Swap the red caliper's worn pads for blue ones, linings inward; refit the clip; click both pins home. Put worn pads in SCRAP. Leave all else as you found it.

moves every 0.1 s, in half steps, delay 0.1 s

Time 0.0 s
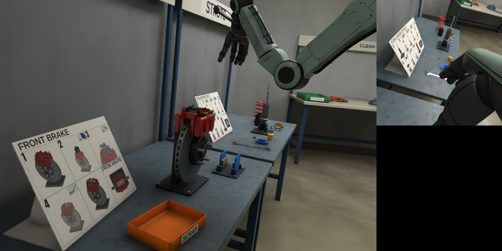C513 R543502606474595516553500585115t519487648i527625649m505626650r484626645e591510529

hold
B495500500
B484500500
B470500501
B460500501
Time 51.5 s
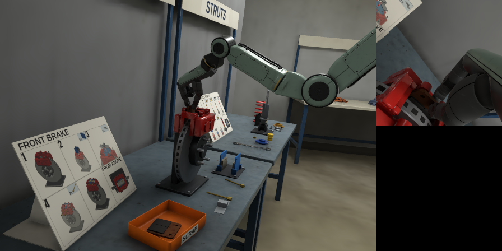C513 R507545553513594531407501536000t520544648i524562651m508552579r487550571e602517493

R500432500m500501498r500501498
R500432500
R500442500i501485494m500502499r499502499
R500456500t504517495
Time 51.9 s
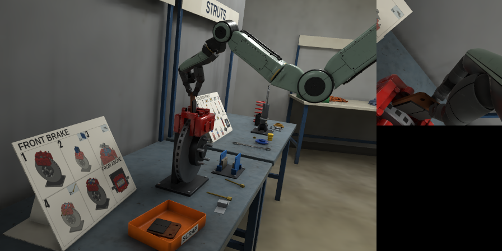C513 R507531553513594531407501536000t519544648i525561650m508553576r487551568e598513495

R500472500
hold
hold
R500496496
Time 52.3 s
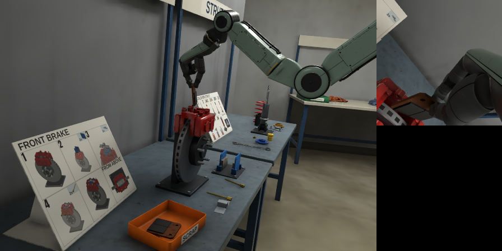C513 R507527553513594531407502536000t519545648i524563651m508554576r486552567e597512496

R501484486501500502500
R503474468502500503500
R505486437500500509500
R507504408499502514500
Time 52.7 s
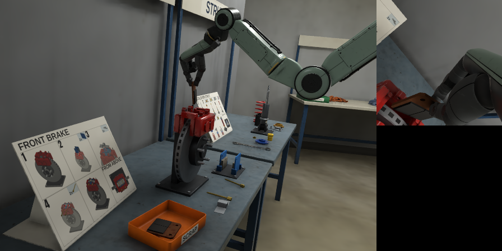C513 R507523548511594531407499536000t519545648i524563651m508554576r486552567e598515492

R509514396500502516500
R508516394499502519500t505515494
R506528398499502519500
R503538401499500519500
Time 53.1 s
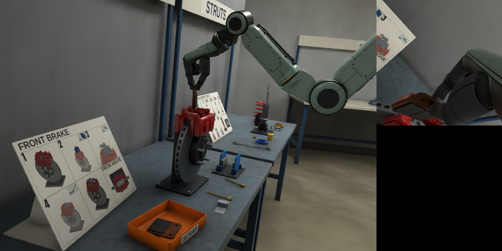C513 R508527525498595531408486537000t519545648i524563651m508554576r486552567e609525479

R504552406498500520500
R501564414498502520500
R500574424499502519500
R498582432500500521500t506516495
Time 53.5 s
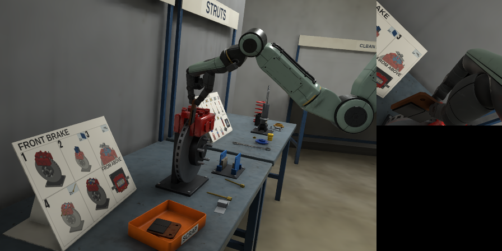C513 R508540505484594530412473539000t519545648i524562651m508554576r486552567e624533470

R496588440499500522500
R496592445498502520500
R496592445499502519500
R496592445499500519500
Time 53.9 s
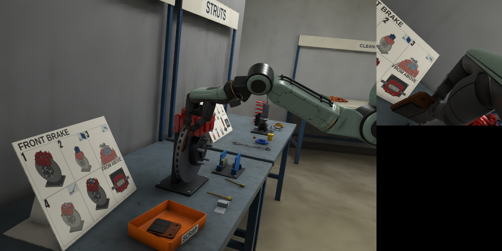C513 R507559492471591530417461540000t520545648i524562651m508554576r486552567e636537465

R494590446499500519500
R495588447499500519500
R496584452498500517500
R496578456498500517500
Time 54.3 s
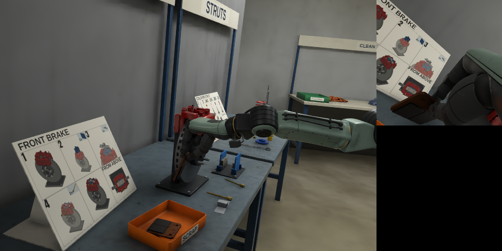C513 R505579480459586530423450540000t520545648i524562651m508554576r486552567e639538463

R494572462499500514500
R494572473499500510500
R492568486
R493560495498500504500
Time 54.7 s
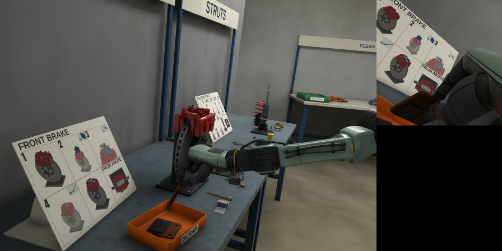C513 R504596473452582530428443540000t520545648i524562651m508554576r486552567e634536461

R496552500t507516495
R497548502
R502538499
R513528495
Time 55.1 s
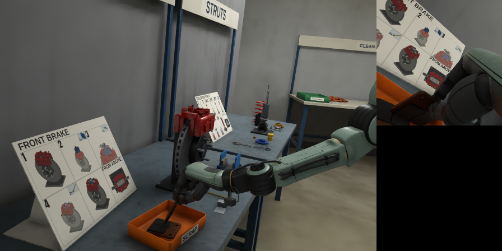C513 R502607472450582529429442541000t520545648i524563651m508554576r486552567e627534460

R516522496
R508512498
hold
hold
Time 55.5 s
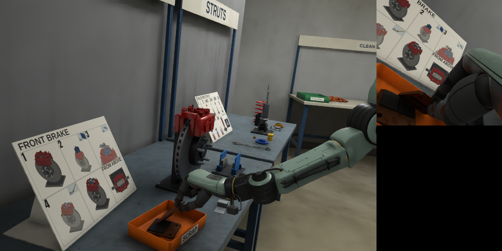C513 R505611471450582529429442541000t521543649i524562650m508554576r486552567e627534459

hold
R499502503t502509497i500492497
Rt499500500i500499500
Rt500499500i500501500
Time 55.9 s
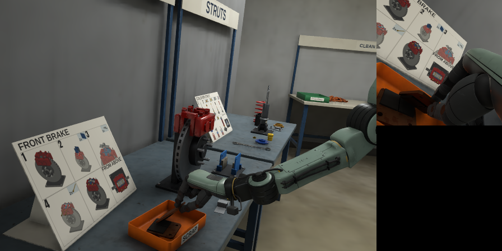C513 R505611472450582529429443541000t521542649i523562650m508554576r486552567e627534459

hold
Ri500502500
Rt501500499
Rt501497499i500506500m500500501r500500501
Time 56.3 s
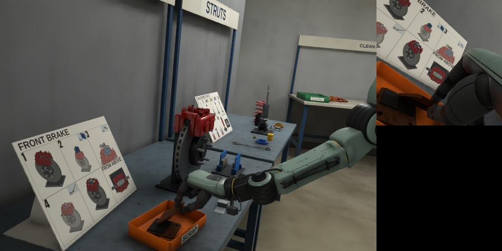C513 R505611472451582529429443541000t521540649i524564651m508554576r486552567e627534459

Rt500493499i499511499m500499506r500498505
Rt499490500i498512500m500500507r500499506
Rt498492499i497508500m500500507r500499506
Ri498504500m500500506r501499506
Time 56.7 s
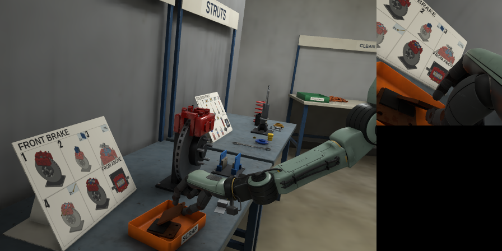C513 R504611472451582529429443541015t520530649i522575650m508554582r486551573e627534459

Rm500500503r501498505
R507494496t499501500m500500503r500498504
R518486487t500503500r500499502
R528474484502500499500t500504500
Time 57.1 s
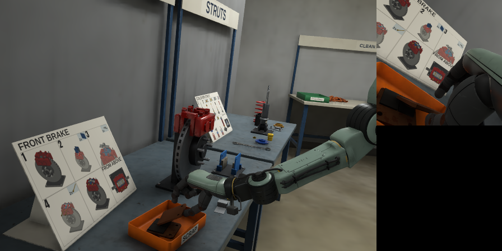C513 R506610471451582529429443541020t519527648i521578650m508554587r486548579e630535460

R532458484501500497500t500504500m500499502
R535448489500500493500t500504501
R538446510501500490500t500504501
R542448529500500488500
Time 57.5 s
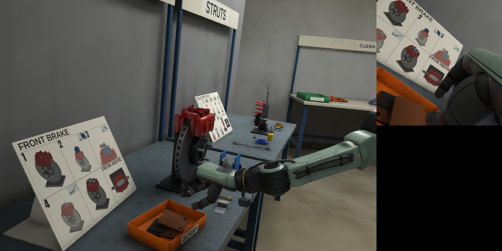C513 R513601469454584529427445541014t519532649i521578650m508553589r487548579e644539462

R544460553499500487500
R550474575501498486500
R552482588502498487500
R552482588502500487500
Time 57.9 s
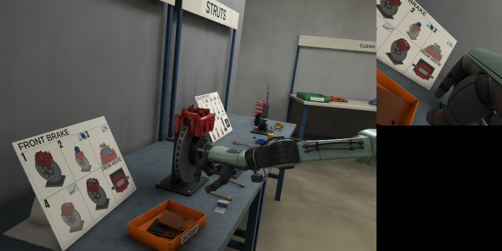C513 R524593482462588529421453540012t519534649i521578650m508553589r487548579e657540465

R551482589502500487500
R551484589502500487500
R549484590502500487500
R547484591502500487500
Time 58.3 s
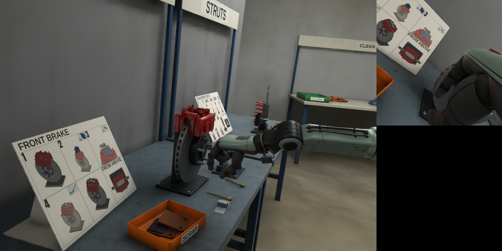C513 R535589502471591529417461539012t519534649i521578650m508553589r487548579e664540465

R544488593504500486500
R540490595503500485500
R535492597501500486500
R532494599501500486500
